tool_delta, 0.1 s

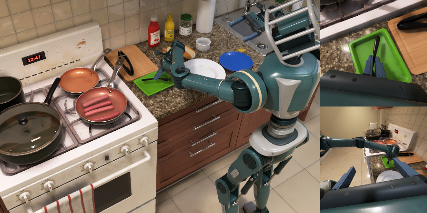R 409 1008 1583, -87 31 -39, -45 -16 88, 110. L 2 1304 1582, -54 82 -20, -3 21 98, 8. Camera 2272, 1 69 72, 100 -2 0

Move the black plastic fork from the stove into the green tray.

R500500500 L500509522501501498493
